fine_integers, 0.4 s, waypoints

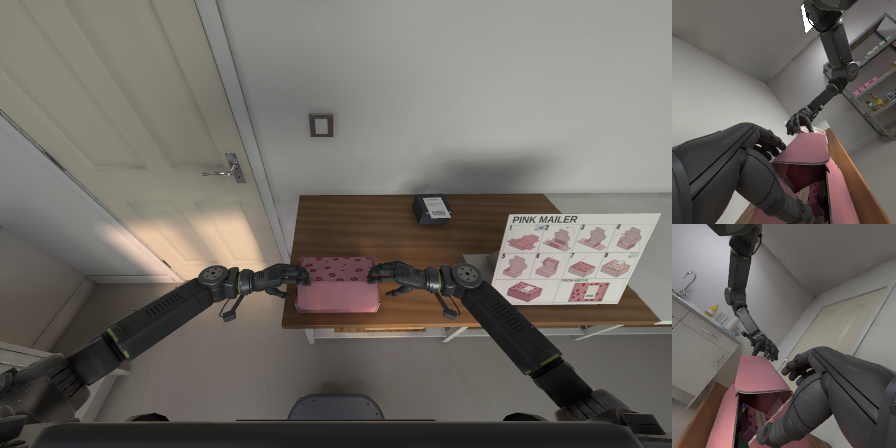R 397 -119 1009, 4 69 -72, 18 70 69, 66, tips 13 0 104, 18 78 105, 3 80 105, -10 79 102, -23 79 90. L 396 104 1000, 4 -71 -70, -17 69 -71, 69, tips 12 2 104, 18 -81 105, 4 -80 105, -10 -81 102, -23 -81 89. Base. Head 0 49. Camera 132 0 1569, 66 0 -75, 0 -100 0
39718,-11855,100870,-2899,-28719,-11675,6624,1254,40,10435,1772,7848,10543,339,7999,10509,-1046,7895,10217,-2287,7872,9033,39578,10445,100009,2703,-28548,11993,6943,1242,181,10439,1773,-8065,10538,356,-7978,10486,-1029,-8113,10233,-2303,-8116,8929,0,0,0,-7,8516

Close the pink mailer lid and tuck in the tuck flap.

41259,-11156,104380,-5371,-30218,-8531,6025,1250,479,10500,1772,7525,10540,332,7786,10509,-1001,7750,10219,-2294,7792,9081,39525,10391,99996,2696,-28555,11989,6907,1251,193,10436,1766,-8060,10572,421,-7816,10441,-1024,-8151,10229,-2372,-8118,8977,-6,7,3,-2,8516
